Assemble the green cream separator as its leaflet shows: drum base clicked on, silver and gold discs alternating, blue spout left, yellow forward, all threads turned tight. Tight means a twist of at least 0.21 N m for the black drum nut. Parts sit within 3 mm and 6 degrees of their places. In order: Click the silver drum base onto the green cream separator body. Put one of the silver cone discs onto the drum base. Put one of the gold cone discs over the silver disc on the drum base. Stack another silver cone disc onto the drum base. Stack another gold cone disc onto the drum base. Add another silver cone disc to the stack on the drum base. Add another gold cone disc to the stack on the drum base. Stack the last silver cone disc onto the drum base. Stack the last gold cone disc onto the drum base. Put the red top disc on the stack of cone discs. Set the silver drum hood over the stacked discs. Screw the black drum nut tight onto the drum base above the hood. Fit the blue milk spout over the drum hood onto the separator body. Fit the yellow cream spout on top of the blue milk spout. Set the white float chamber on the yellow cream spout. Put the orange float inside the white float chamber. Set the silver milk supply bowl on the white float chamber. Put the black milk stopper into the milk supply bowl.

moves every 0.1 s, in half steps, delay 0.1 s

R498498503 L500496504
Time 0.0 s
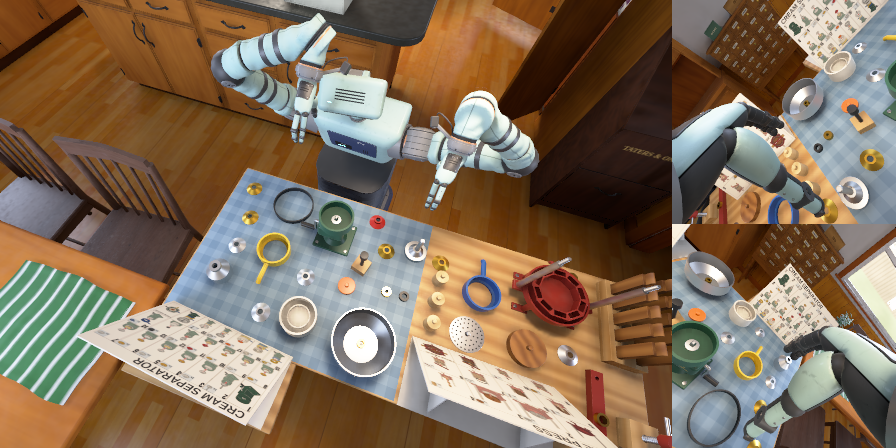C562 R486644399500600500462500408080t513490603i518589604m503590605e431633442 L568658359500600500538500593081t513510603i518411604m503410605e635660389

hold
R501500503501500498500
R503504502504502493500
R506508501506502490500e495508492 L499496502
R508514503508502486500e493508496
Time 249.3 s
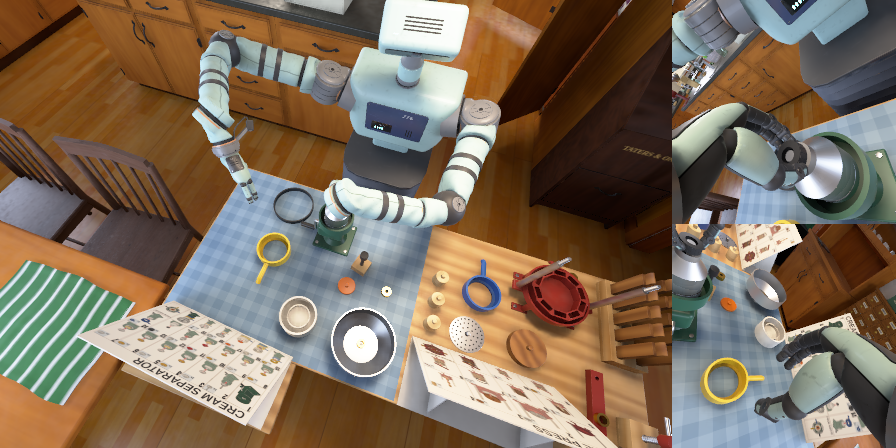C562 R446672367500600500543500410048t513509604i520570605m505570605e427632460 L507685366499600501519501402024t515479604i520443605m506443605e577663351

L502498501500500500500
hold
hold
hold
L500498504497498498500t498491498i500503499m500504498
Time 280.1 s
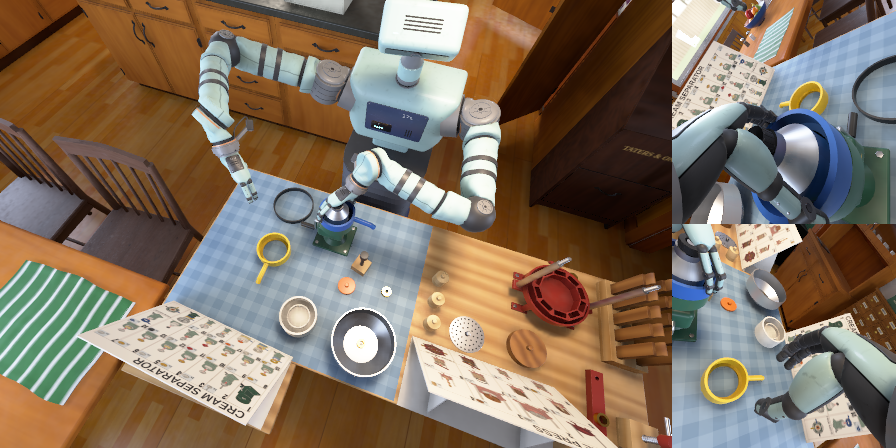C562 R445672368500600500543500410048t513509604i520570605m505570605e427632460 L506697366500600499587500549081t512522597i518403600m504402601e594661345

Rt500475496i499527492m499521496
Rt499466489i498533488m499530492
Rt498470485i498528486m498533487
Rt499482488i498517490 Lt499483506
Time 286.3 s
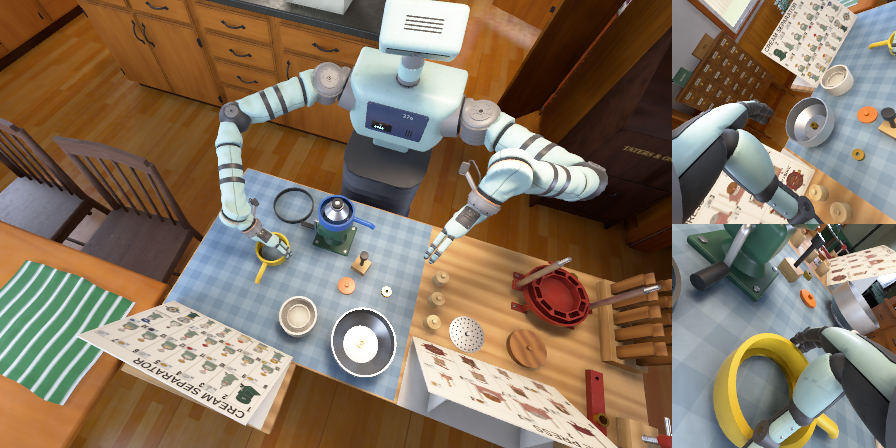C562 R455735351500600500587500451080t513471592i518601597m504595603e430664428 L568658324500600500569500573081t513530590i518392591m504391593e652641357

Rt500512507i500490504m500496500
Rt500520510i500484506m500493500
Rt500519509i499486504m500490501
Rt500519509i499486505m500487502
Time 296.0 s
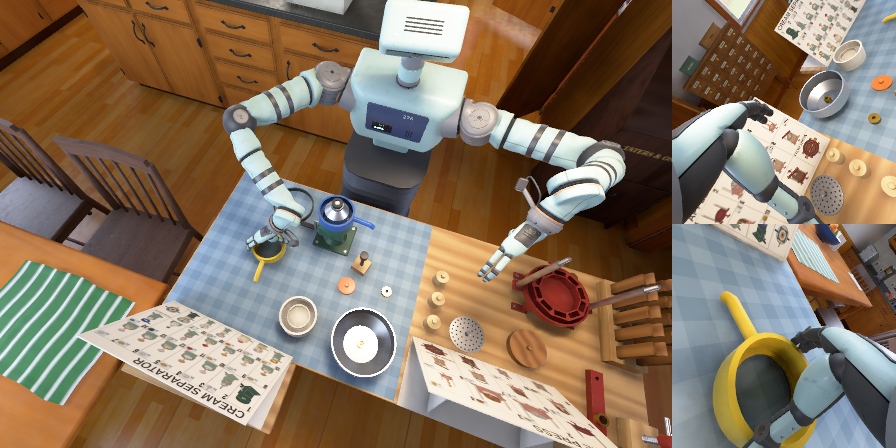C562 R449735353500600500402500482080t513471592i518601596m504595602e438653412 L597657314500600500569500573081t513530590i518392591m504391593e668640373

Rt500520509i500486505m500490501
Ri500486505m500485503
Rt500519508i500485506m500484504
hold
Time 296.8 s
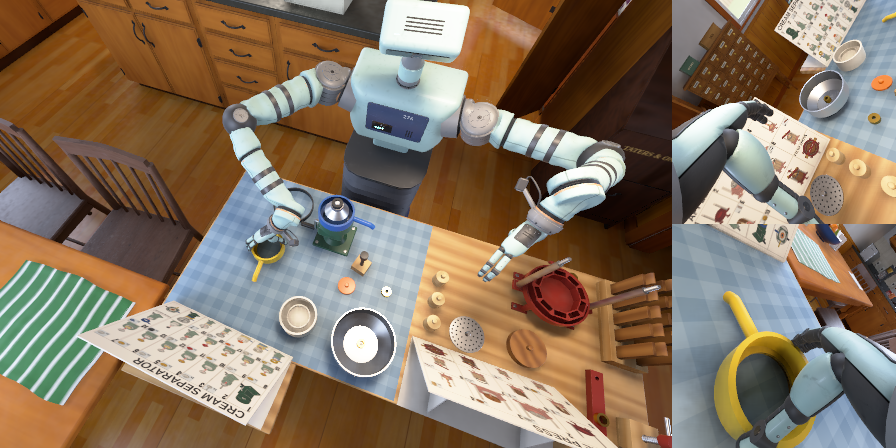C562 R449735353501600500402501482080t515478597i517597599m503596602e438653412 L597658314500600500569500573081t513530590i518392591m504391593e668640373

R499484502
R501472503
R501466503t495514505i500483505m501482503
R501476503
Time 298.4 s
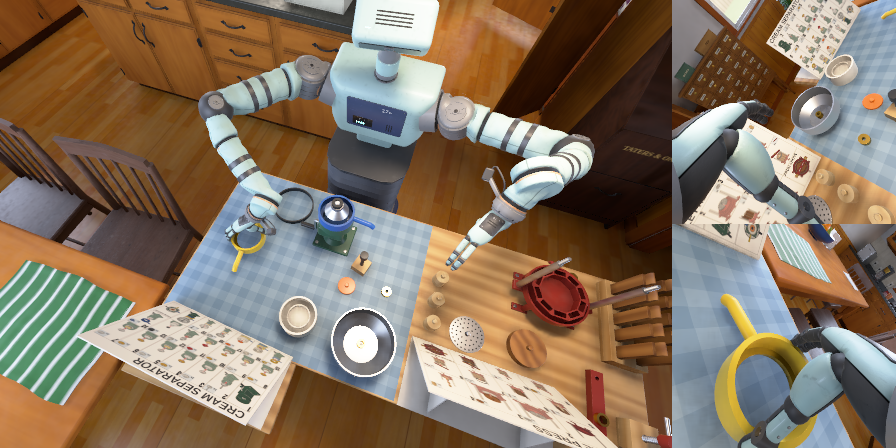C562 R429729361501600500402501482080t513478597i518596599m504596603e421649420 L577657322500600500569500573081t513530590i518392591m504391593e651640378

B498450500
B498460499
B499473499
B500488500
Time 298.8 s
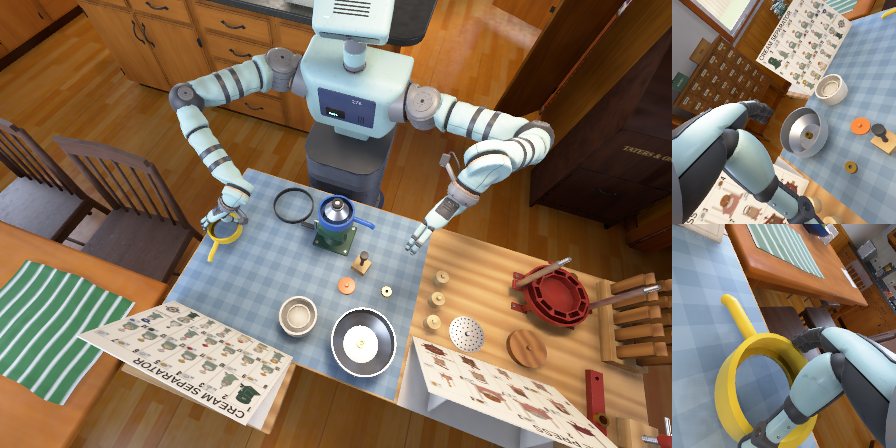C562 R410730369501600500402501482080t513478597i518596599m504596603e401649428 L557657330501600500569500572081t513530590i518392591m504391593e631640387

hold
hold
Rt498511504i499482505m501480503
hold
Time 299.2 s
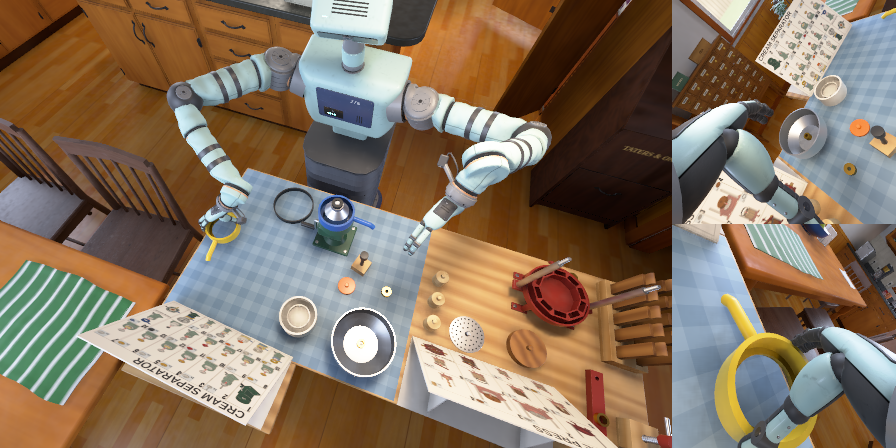C562 R410729368500600500402500482080t513478597i518596599m504596603e398649429 L558658329500600500569500573081t513530590i518392591m504391593e628640388

hold
hold
hold
hold
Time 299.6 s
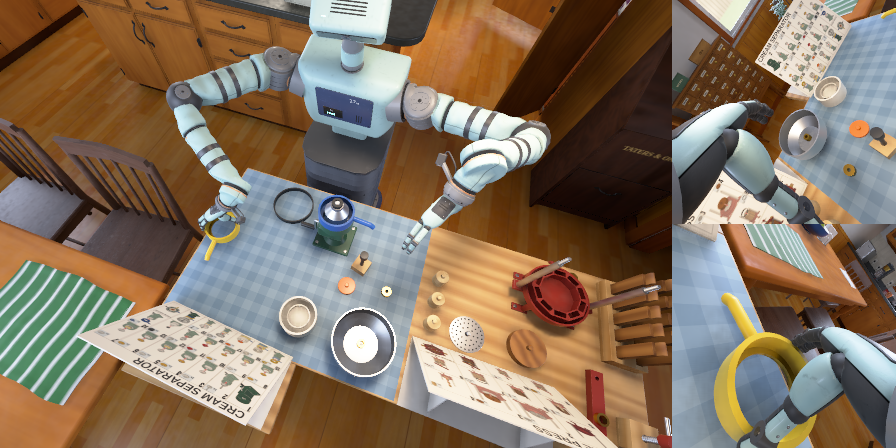C562 R409729369501600500402501482080t514478597i518596599m504596603e398649429 L557657330500600500569500573081t513530590i518392591m504391593e628640388

hold
Ri500481506m501479503
R499494502 L500494504
Re498504499 Le495510492
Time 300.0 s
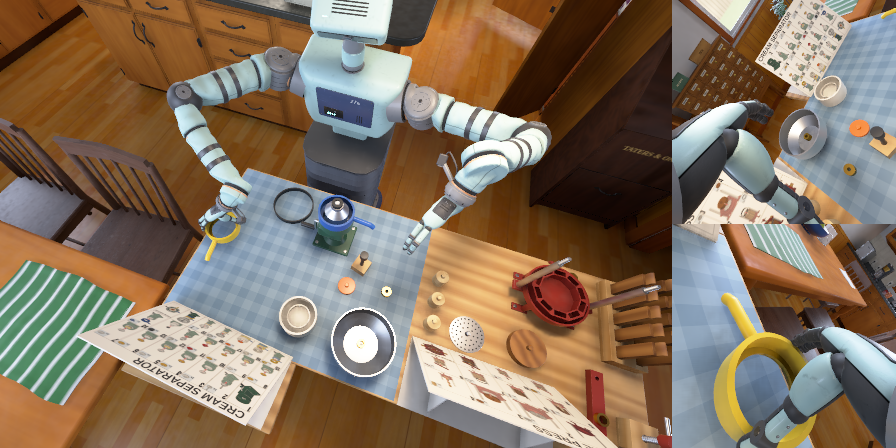C562 R409729369500600500402500482080t514478597i518596600m504596603e398649429 L557657330500600500569500573081t513530590i518392591m504391593e628640388

Re494510499 Le493516489
R501496503e491512499 L499496502e491522487
Re490512501 Le491526485
Re490516501 L501492503e491530485
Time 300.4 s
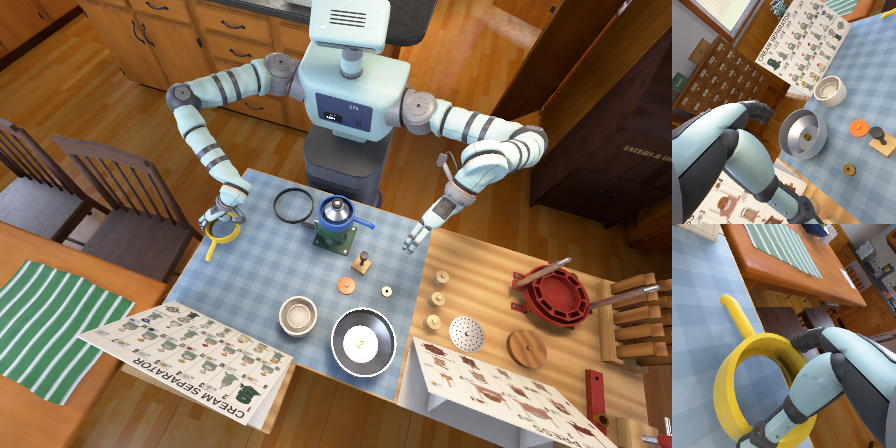C562 R409729369500600500402500482080t514478597i518596600m504596603e397651429 L557657330500600500569500573081t513530590i518392591m504391593e628642387

Re488518500 L501492506e490532482
Re488522500 Le486538477
Re488522500 Le484538476
R499494502e488524500 Le482540472
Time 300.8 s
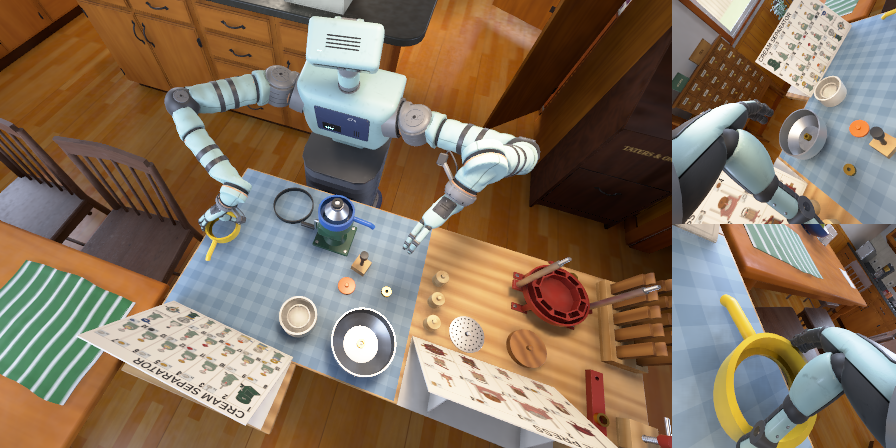C562 R409729369501600500402501482080t514478597i518596600m504596603e394655430 L557657330500600500569500573081t513530590i518392591m504391593e626649384

Re487528501 Le480544468
Rt496511504i499480505e488528500 Le480542468
Re491526499 L500496504e480538468
R501496503e492524497 Le480534471
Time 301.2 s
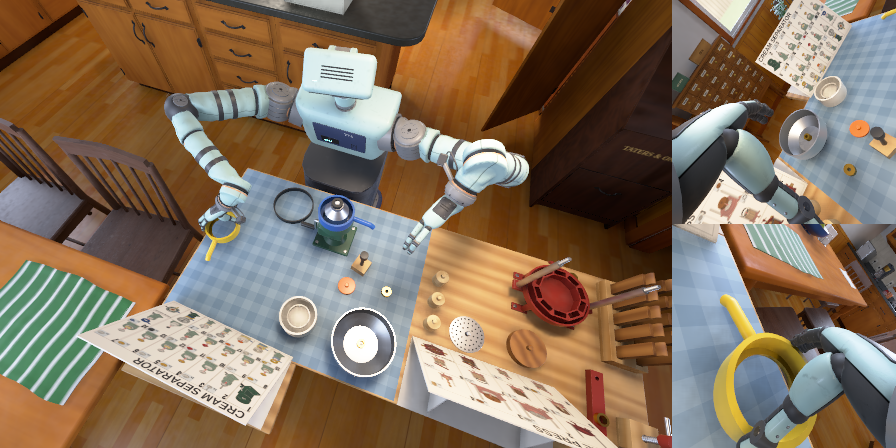C562 R409729369501600500402501482080t514478597i518596600m504596603e391660431 L557657330500600500569500573081t513530590i518392591m504391593e622657378

R501498503e495522497 L501498503e483528475
Re496522495 Le483524478
R500496500 Le487516483
R499500502 L501500503
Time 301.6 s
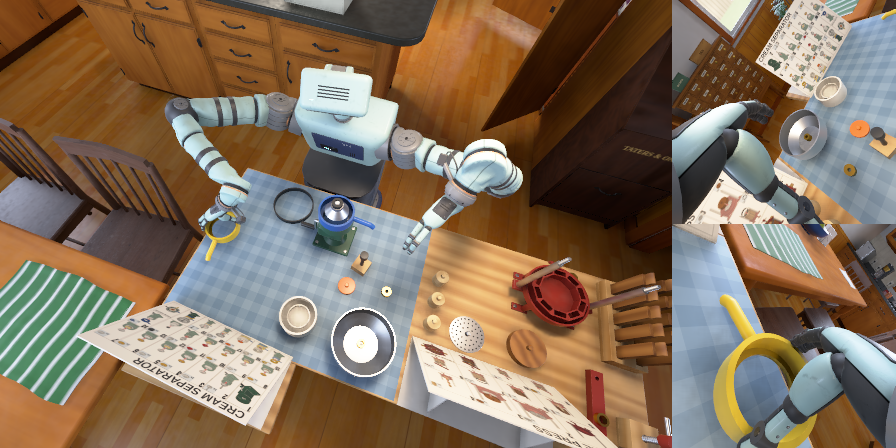C562 R409729369501600500402501482080t513477597i518596600m504596603e389664431 L557657330500600500569500573081t513530590i518392591m504391593e619663374

hold
hold
hold
hold
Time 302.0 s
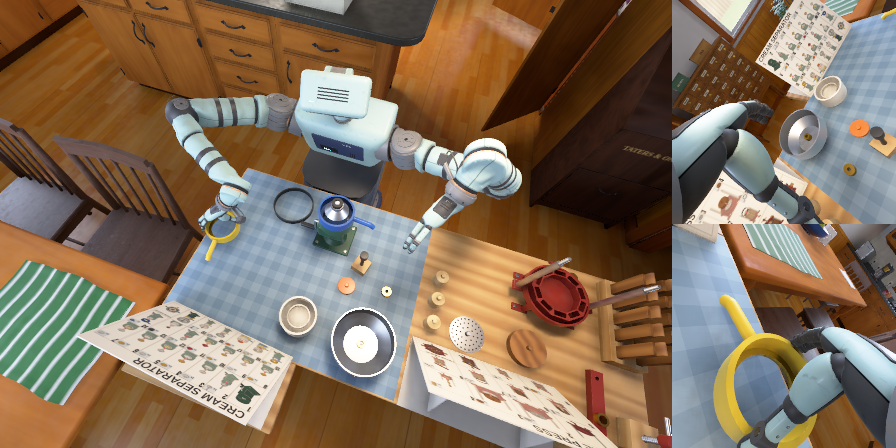C562 R409729369500600500402500482080t513477597i518596600m504596603e389665431 L557657330500600500569500573081t513530590i518392591m504391593e619664373

R511480502500484500500
R521462501500468500500 L499498502
R528460504500464500500 L500496504
R534464502500464500500
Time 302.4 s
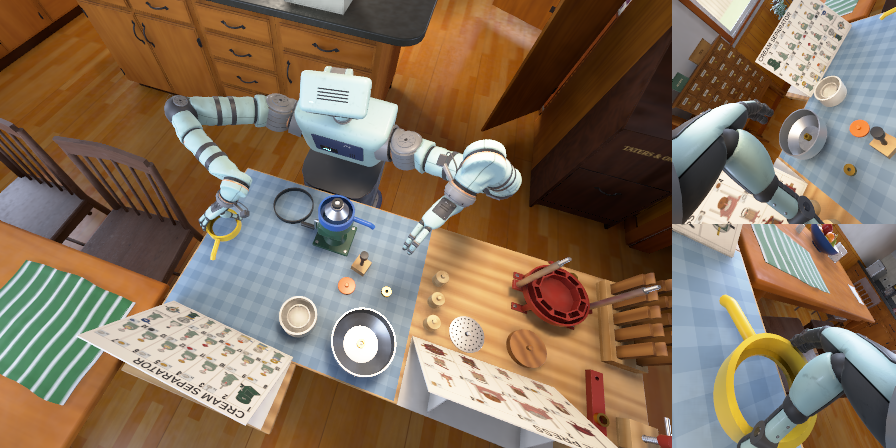C562 R412724368500600500406500467080t513477597i518596600m504596603e389664433 L557657330500600500569500573081t513530590i518392591m504391593e619664373

R537464502500464500500t498512504m500480502
R538466500498464499500
R537466502499464497500
R537466502501464498500
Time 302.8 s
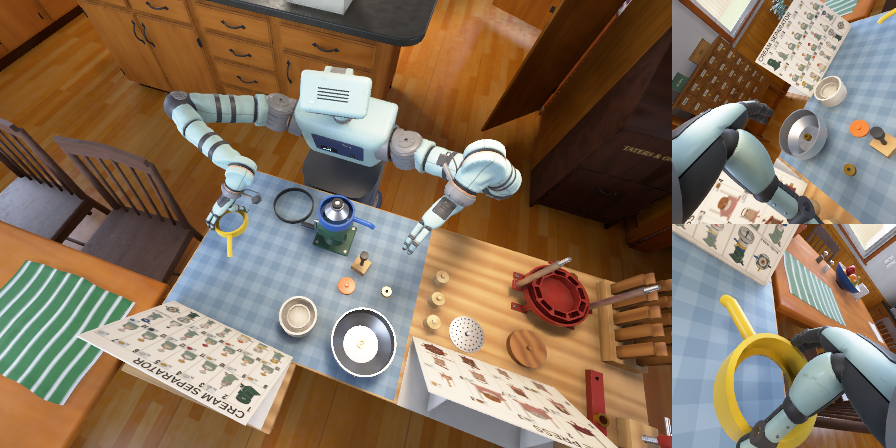C562 R420717368500600500418500443080t514478597i518596600m504596603e388662436 L557657330500600500569500573081t513530590i518392591m504391593e619664373

R537466502500464500500
R535464501500464500500
R537464502498464499500
R537466502499464497500
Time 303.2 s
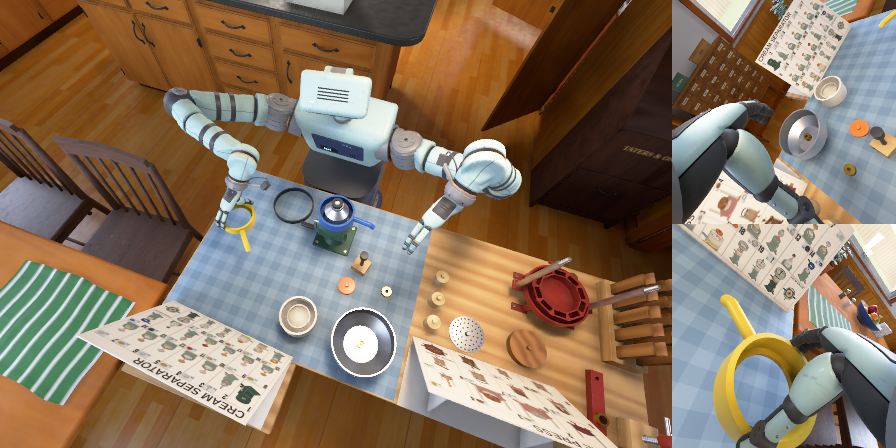C562 R428710368500600500437501422080t514478597i518596600m504596603e388661438 L557657330500600500569500573081t513530590i518392591m504391593e619664373

R535466501501464498500
R535464501500464500500
R537464502498464499500
R537466502499462497500
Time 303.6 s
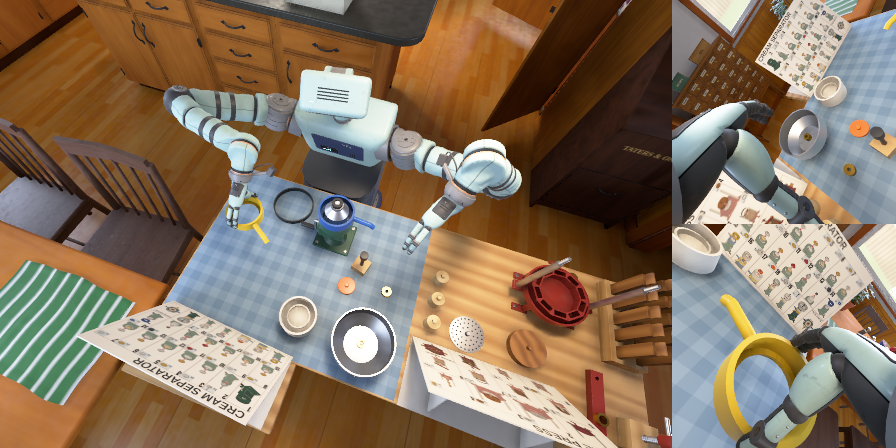C562 R436703368500600501461501408080t514478597i518596600m504596603e388660439 L557657330500600500569500573081t513530590i518392591m504391593e619664373

R537466502501464498500
R537466502500464500500i499479505m500481502
R537464502500464500500
R537464502501464498500
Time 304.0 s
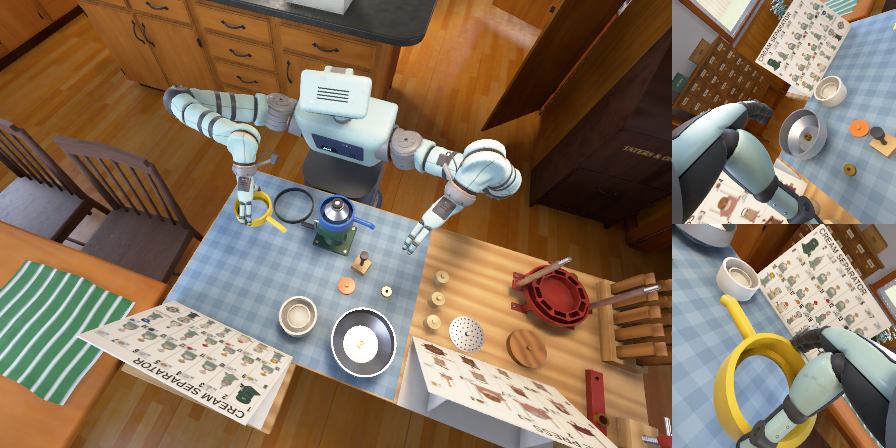C562 R444696368501600501488501401080t514478597i518596600m504596603e389660438 L557657330500600500569500573081t513530590i518392591m504391593e619664373

R537466502499464497500
R535466501498464499500
R537464502500464500500
R537464502501464498500
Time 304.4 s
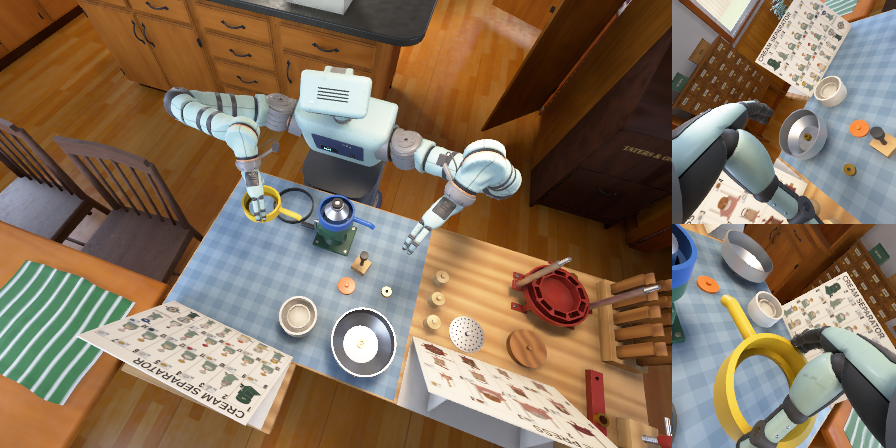C562 R452688368501600501516501401080t514478597i518596600m504596603e390659435 L557657330500600500569500573081t513530590i518392591m504391593e619664373

R537466502501464498500
R537466502500464500500
R537466502498464499500
R537468502499464497500t496512504m501481502
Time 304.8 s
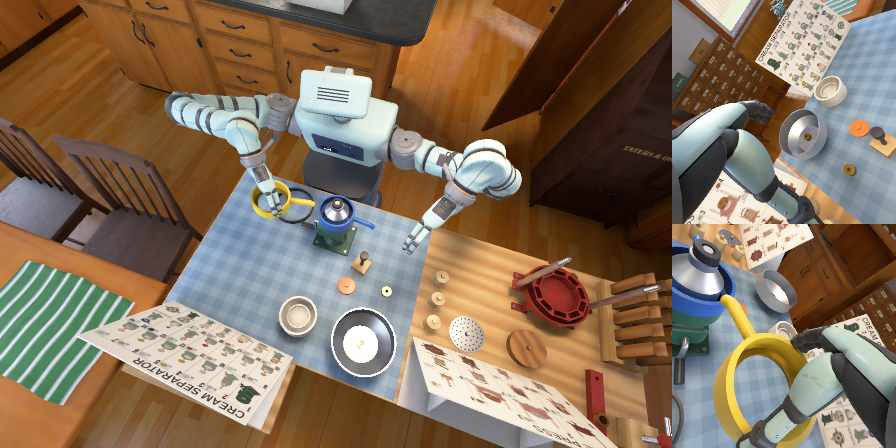C562 R461681368500600502543502410080t514478597i518596600m504596603e392658430 L557657330500600500569500573081t513530590i518392591m504391593e619664373

R539470501501464498500
R542472500500462500500
R542474500500464500500
R544476501501464498500
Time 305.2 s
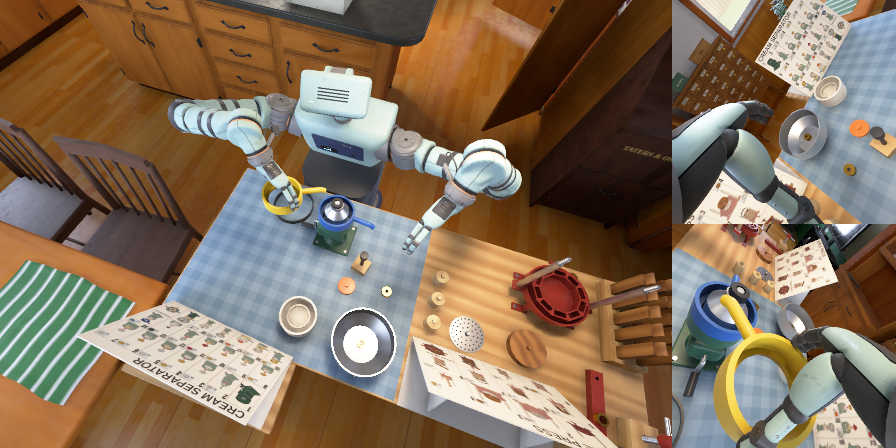C562 R470675367500600502566502425080t514478597i518596600m504596603e397658423 L557657330500600500569500573081t513530590i518392591m504391593e619664373

R546480503501464498500
R546484503500464500500
R546488503500464500500
R547492501500464500500
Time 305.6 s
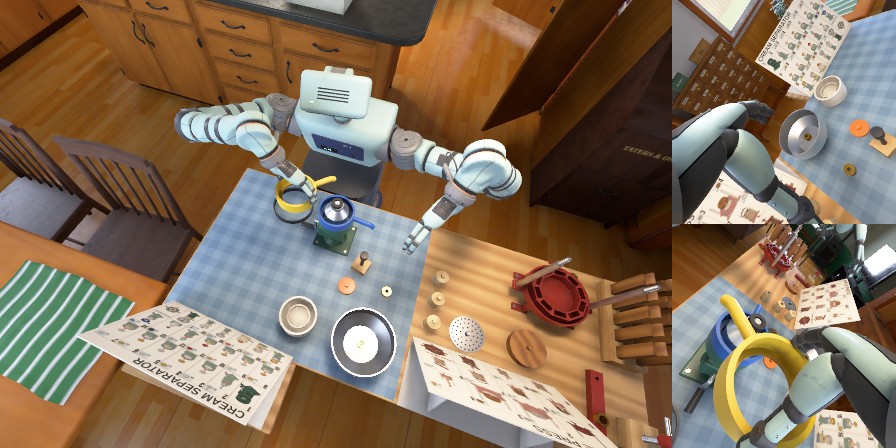C562 R480672367499600503585502447080t514478597i518596600m504596603e403658414 L557657330500600500569500573081t513530590i518392591m504391593e619664373

R547494501499464497500
R548494502499464497500
R548496502500464500500
R548496502500464500500
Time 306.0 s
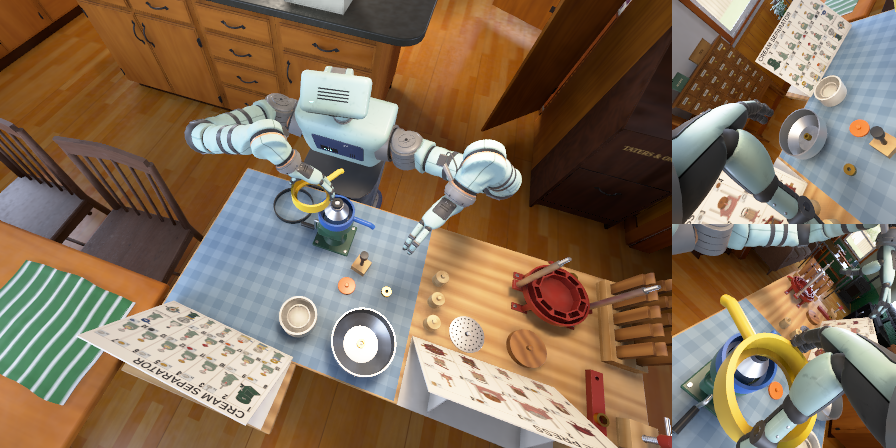C562 R491671367499600503596502472080t514478597i518596600m504596603e412660405 L557657330500600500569500573081t513530590i518392591m504391593e619664373

R547496504500464500500
R547498504500464500500
R544506501501464498500
R538518503501466498500
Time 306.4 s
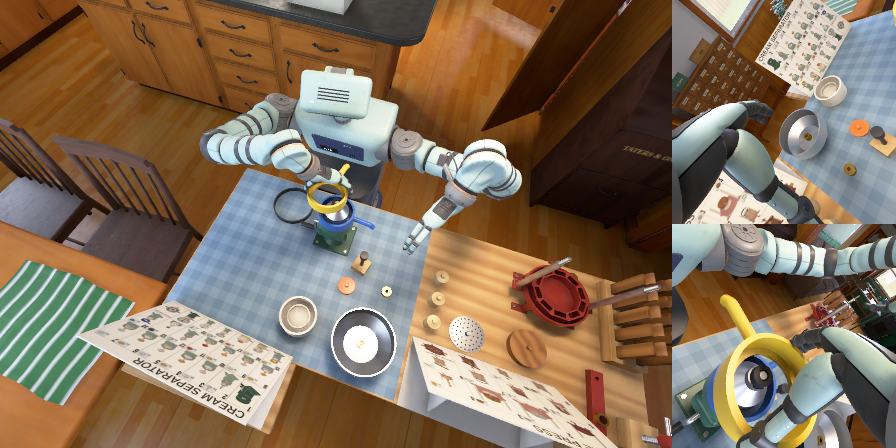C562 R502671367498600503600502500080t514478597i518596600m504596603e423661397 L557657330500600500569500573081t513530590i518392591m504391593e619664373

R528536504498478499500
R520550503498490499500
R508548503500496500500
R501538503
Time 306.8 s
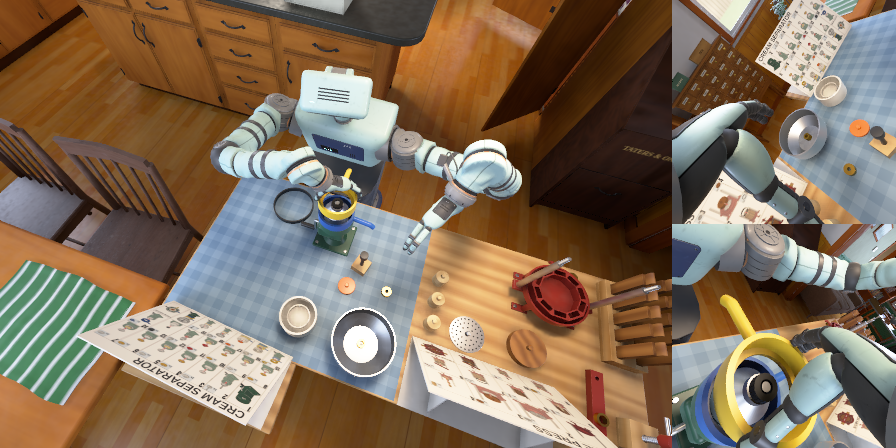C562 R508680366498600503599502515080t514478597i518596600m504596603e429667392 L557658330500600500569500573081t513530590i518392591m504391593e619664373

R498520503
hold
hold
hold
hold
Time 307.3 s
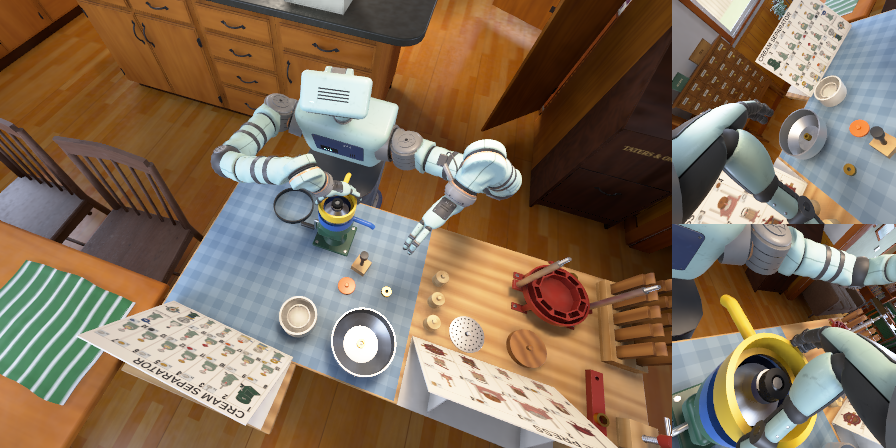C562 R507685366498600503599502515080t514478597i518596600m504596603e428670391 L557658330500600500569500573081t513530590i518392591m504391593e619664373

hold
R496496502
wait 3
R500502504501498498500
R500506504
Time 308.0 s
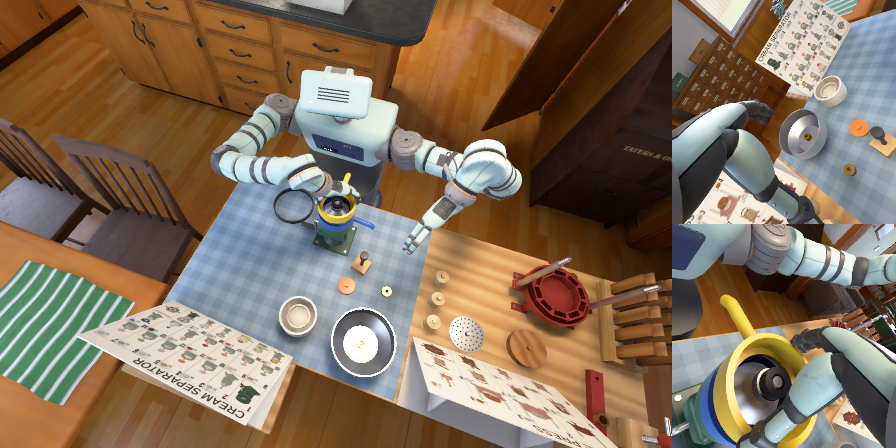C562 R507685366498600503599502515080t514478597i518596600m504596603e428670391 L557657330500600500569500573081t513530590i518392591m504391593e619664373

R499510502
R499512502
R500512504
R500510504
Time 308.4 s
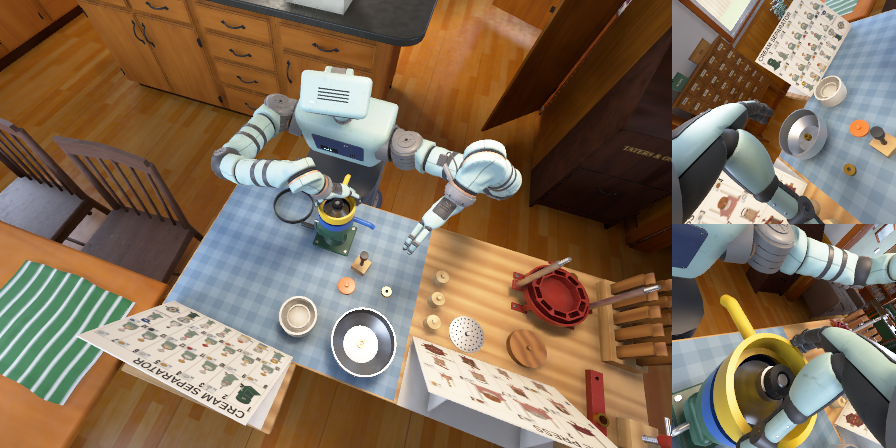C562 R507687366498600504599501516080t514478597i518596600m504596603e428673391 L557658330500600500569500573081t513530590i518392591m504391593e619664373

R499506502
R499504502
hold
hold
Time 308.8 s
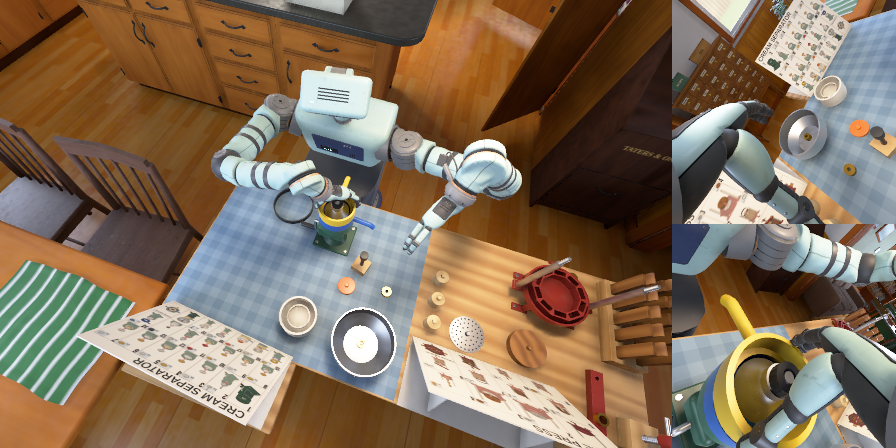C562 R507689366498600504599501516080t514478597i518596600m504596603e427674391 L557657330500600500569500573081t513530590i518392591m504391593e619664373

R498498503t498506503i500490504m500490502 L471516489
R498496503t500499500i500500501m500500501 L444536477500502500500
R499492502t499499499i500501499m500501499 L428548472500504500500
R499488502t500499499i500501499m500501499 L422550470
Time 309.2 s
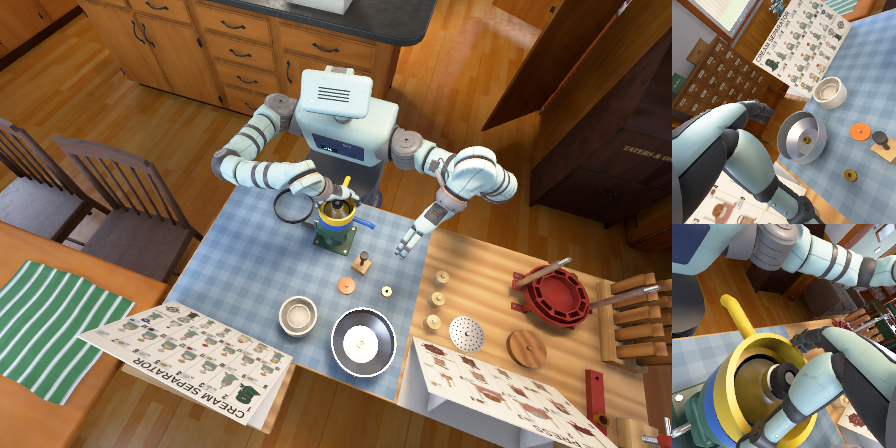C562 R507689367498600504599501516080t514477597i518597600m504597603e427674391 L551662327500600500569500572081t513530590i518392591m504391593e616666369

R500482504t502498498i500501498m500501498 L422552470500502500500
R500474504t499497497i500502498m500502498 L422550470499504502500
R498458503t499493493i500509494m500511491 L422552470
R493444503500502500500t498495495i499509494m500511491 L423552468497502501500
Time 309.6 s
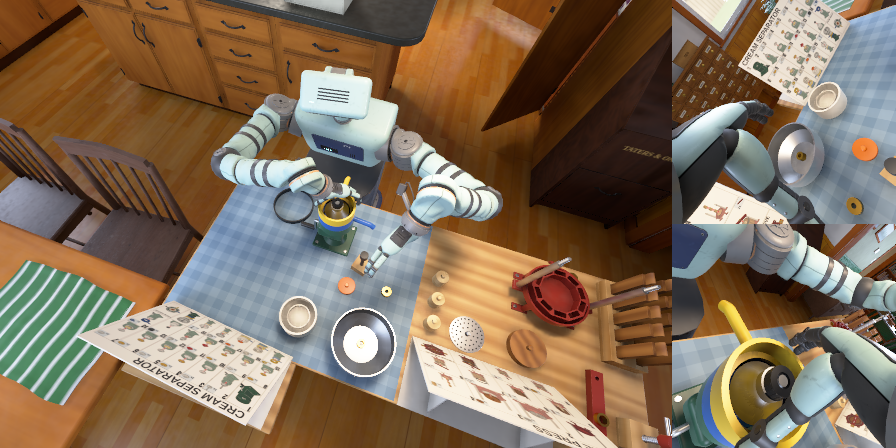C562 R507686367498600504599501516080t515474595i518599598m504598601e428672391 L534674320500600500571499570081t513530590i518392591m504391593e606672359

R468452506498516499500t499498497 L423552468498502499500
R440468510498528499500m499503497 L422552470500504500500
R417482512498534499500i500501499 L420552469
R410494512498538499500 L421552467499502502500
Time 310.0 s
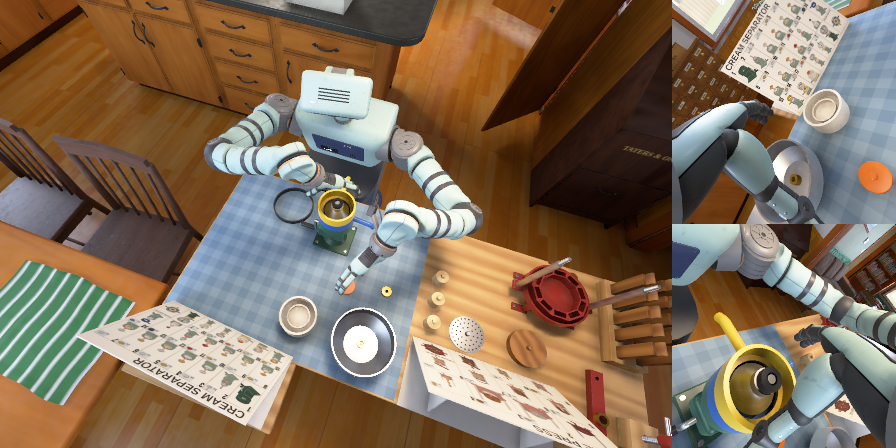C562 R501677367499600503600501505080t513470590i518608592m504609593e422666395 L518686312501600501573499569081t513530590i518392591m504391593e593679351

R411506510500538500500 L423552468497502501500
R414514510500536500500 L423552468497502501500
R414520512499536502500 L423552468499502502500
R413522511499538502500 L423552468499502502500
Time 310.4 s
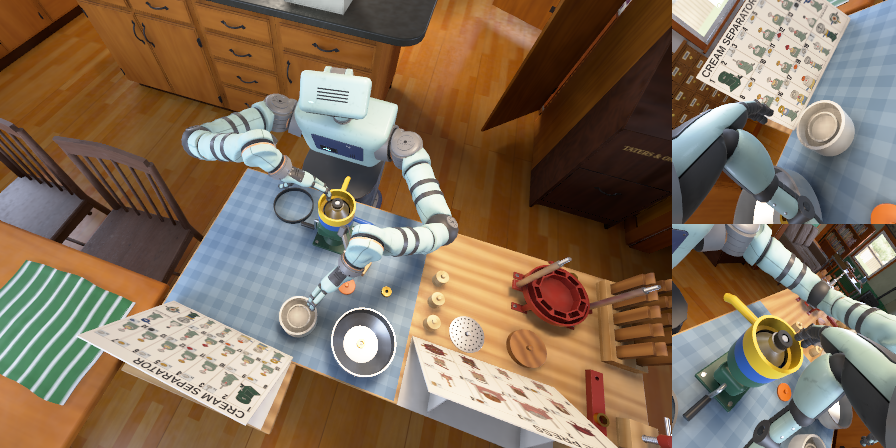C562 R481678369501600502597500476080t513470590i518608591m503609593e404667408 L500698305501600501574499567081t513530590i518392591m504391593e578686346

R414522510499538502500 L426552468497504501500
R415522511500536500500 L429552470
R415522511500536500500 L444556477
R415522511499536502500 L463558484
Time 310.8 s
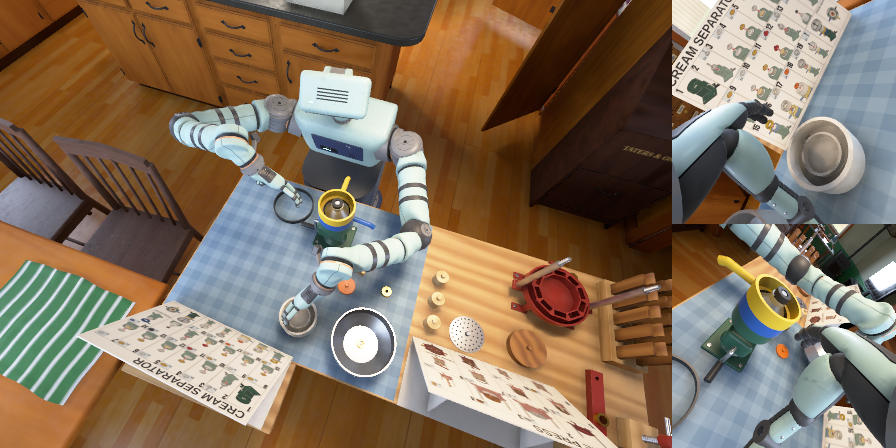C562 R462684371501600501586499449080t513470590i518608591m503609593e391670424 L484710297501600501575499566081t513530590i518392591m504391593e562692345

R418522510499536502500 L484536492499502502500
R418522510499536502500 L498510499
R418522510499536502500
R426520508501534503500
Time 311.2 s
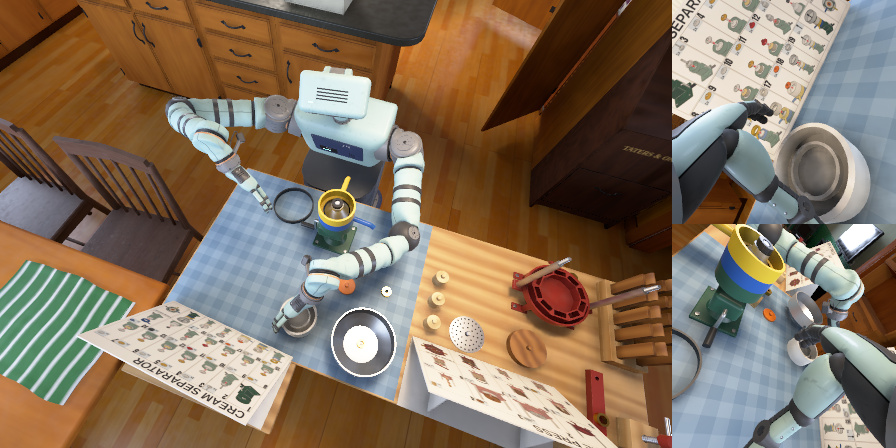C562 R443690373501600500569499428080t513470590i518608591m503609593e384671443 L478719295500600500576500565081t513530590i518392591m504391593e557696346

R456510506501520503500
hold
R502498501
hold
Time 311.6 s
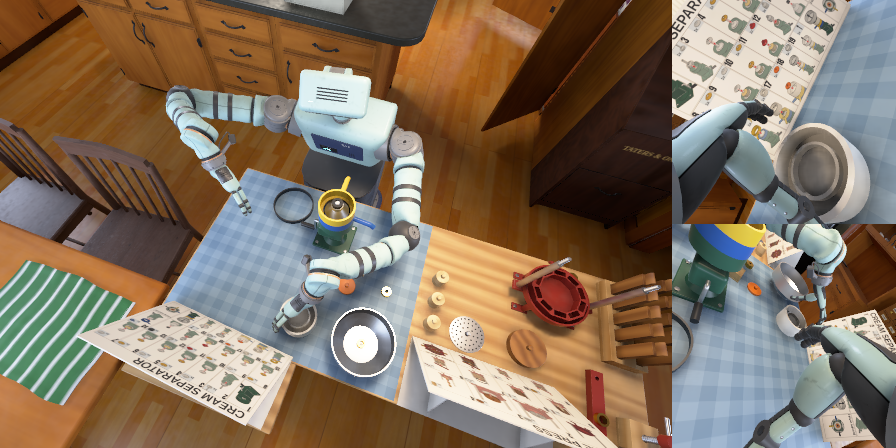C562 R432693374500600500557500417080t513470590i518608591m503609593e382671452 L478719295500600500576500565081t513530590i518392591m504391593e557696346

hold
hold
R504496500
R507496500 L503496502
hold
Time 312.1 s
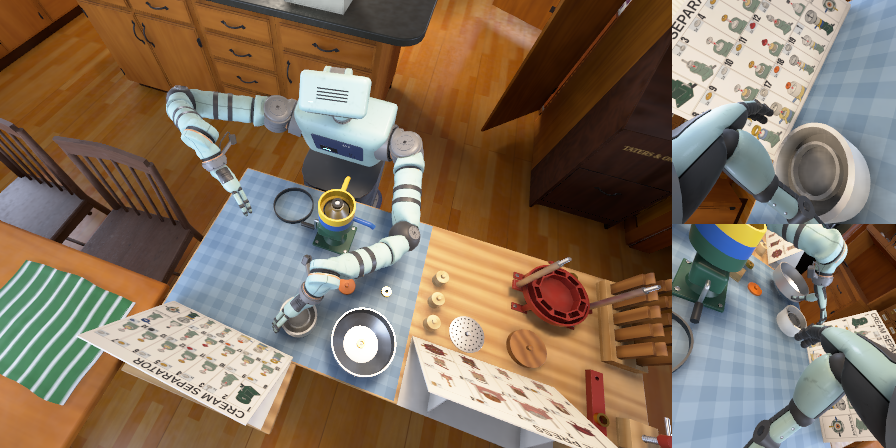C562 R433693374500600500557500418080t513470590i518608591m503609593e382671452 L478719295500600500576500565081t513530590i518392591m504391593e557696346

hold
hold
L503504502
L503514502
L503522502
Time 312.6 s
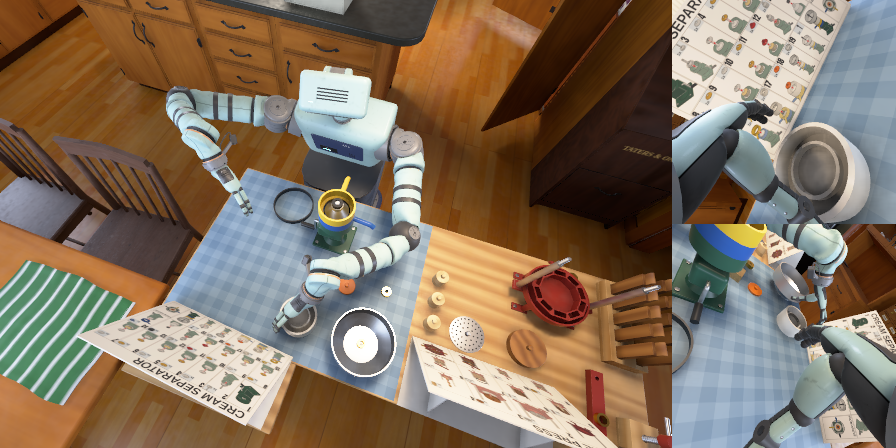C562 R433693374500600500557500418080t513470590i518608591m503609593e382671452 L478719295500600500576500565081t513530590i518392591m504391593e557697346

L503528502
L502530501500498500500
L501526503
L503518502
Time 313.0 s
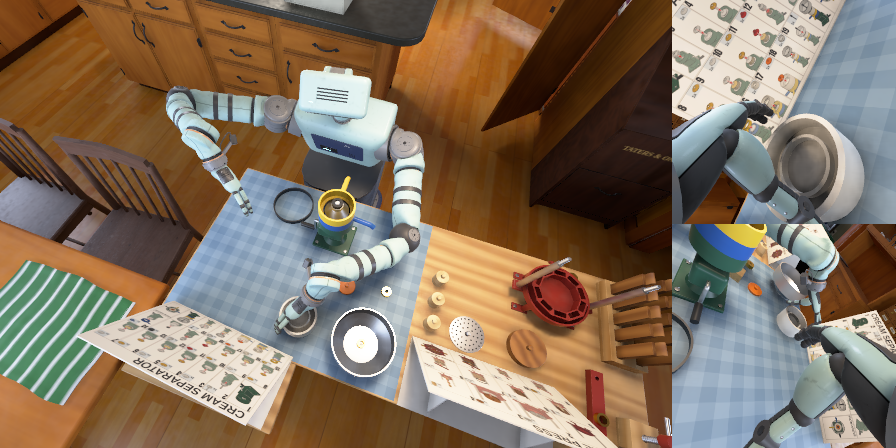C562 R433693374500600500557500418080t513470590i518608591m503609593e382671452 L479726295500600500576500565081t513530590i518392591m504391593e558700347

L503512502
hold
hold
hold
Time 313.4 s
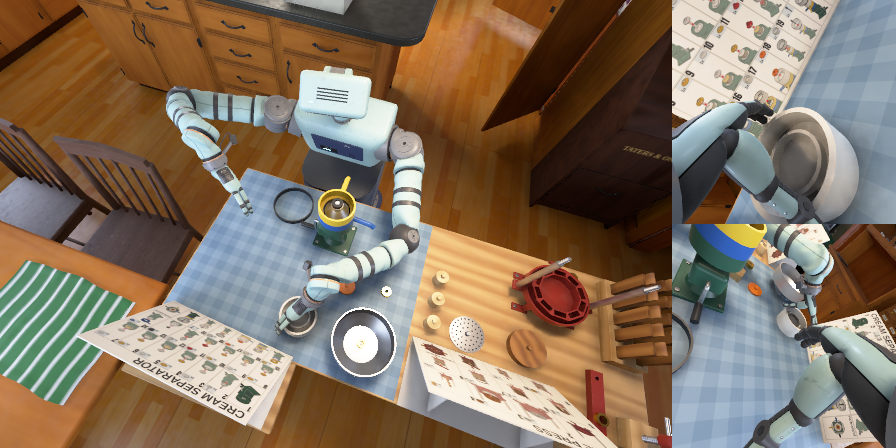C562 R433693374500600500557500418080t513470590i518608591m503609593e382671452 L479729295500600500576500566081t513530590i518392591m504391593e558702347

Lt500495504i500505504m500506504
hold
Lt500496504i500505504m500505504
Li500505504m500505504
Lt500503497i500505503m500505503
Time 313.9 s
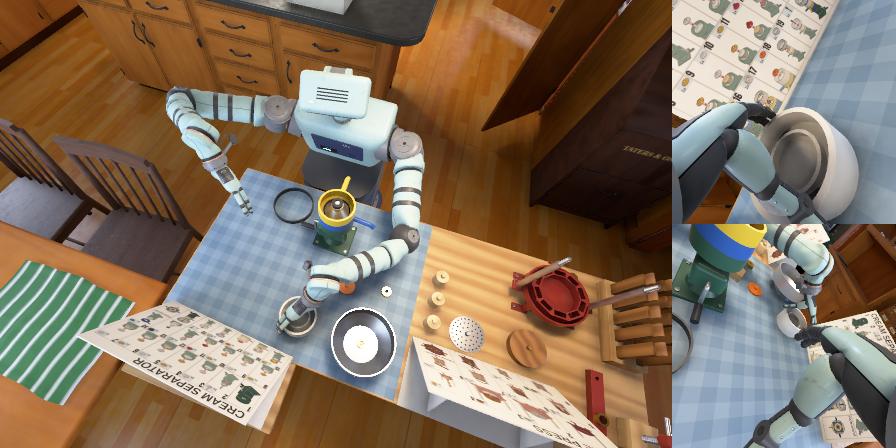C562 R433693374500600500557500418080t513470590i518608591m503609593e382671452 L479729295500600500576500566081t513526594i518396595m504397596e558702347

Li500506504m500505504
Li500501500m500505503
Lm500505503
Lt500501500m500506503
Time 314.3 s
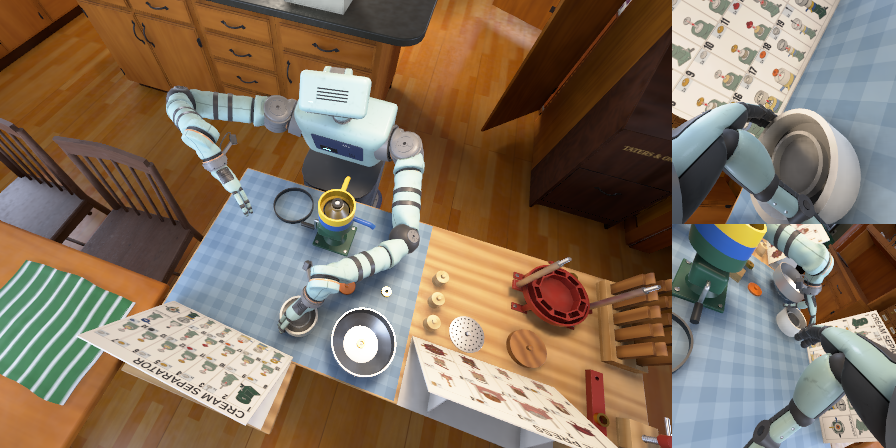C562 R433693374500600500557500418080t513470590i518608591m503609593e382671452 L479729295500600500575500566081t513529591i518401599m504402601e558702347

Lt500501500m500505503
Lt500497502i500502501m500501500
Lt500489507i499508504m500504500
Lt500482510i499514505m500507500
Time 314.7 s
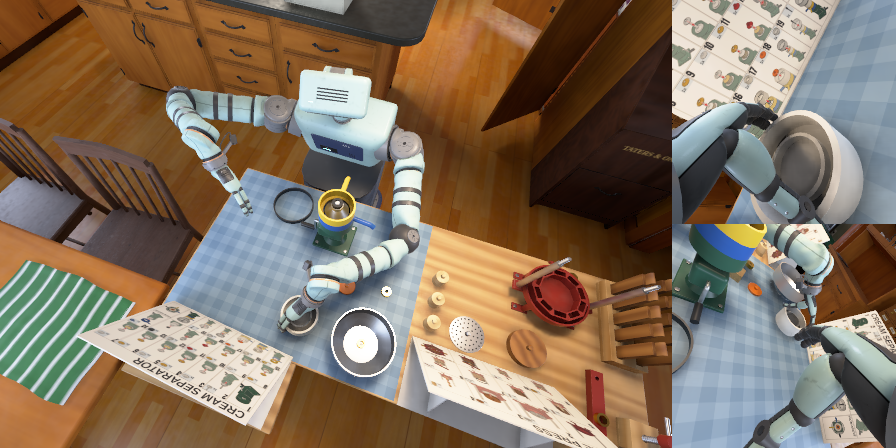C562 R433693374500600500557500418080t513470590i518608591m503609593e382671452 L479729295500600500576500566081t513529591i518400597m504406603e558702347

Lt500487508i499510504
Lt500486507i500512505m500513503
Lt499486506i500513505m500515503
Li500515505
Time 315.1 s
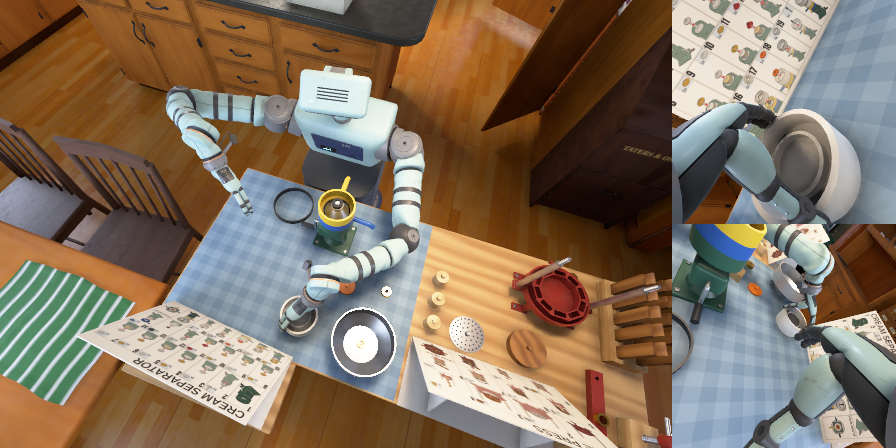C562 R433693374500600500557500418080t513470590i518608591m503609593e382671452 L479729295501600501576499566081t514523596i517404599m503404602e558702347

Lt498487505i500516505m500517503
Lt497487505i500517505
L501496503t497486505i500518505m500518503
L502490501
L502478501
L502464504t497487504i500518505m501519502
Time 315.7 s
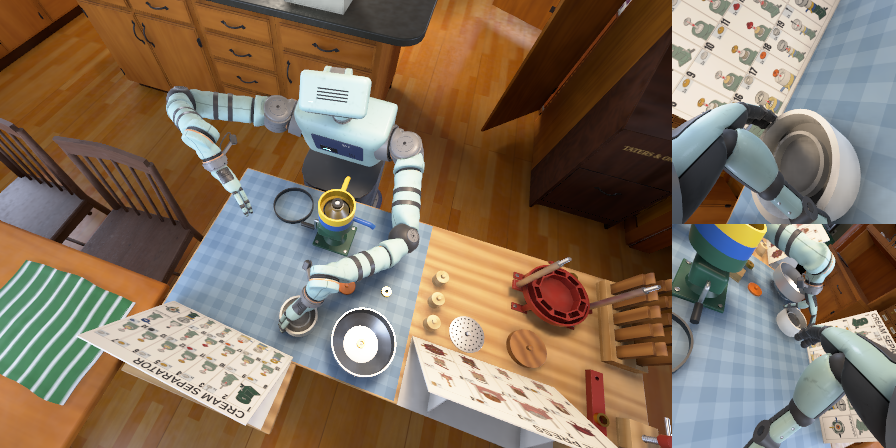C562 R433693374500600500557500418080t513470590i518608591m503609593e382671452 L479728295501600501576499566081t514522597i518404600m503404603e558701347

L502468504
L503482502t496488504
hold
hold
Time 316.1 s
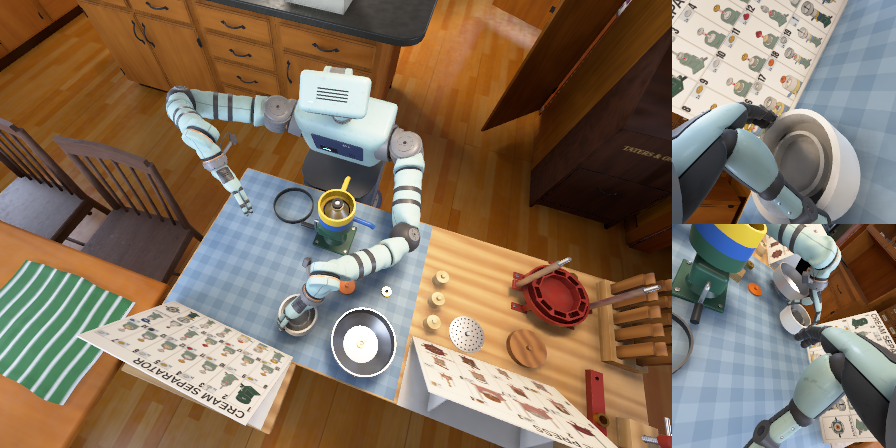C562 R433693374500600500557500418080t513470590i518608591m503609593e382671452 L479723295500600500576500566081t514522597i518404600m504404603e558699346

L501496503t496490503i499519505m500520502
hold
L503490507500502500500
L511464521500508500500
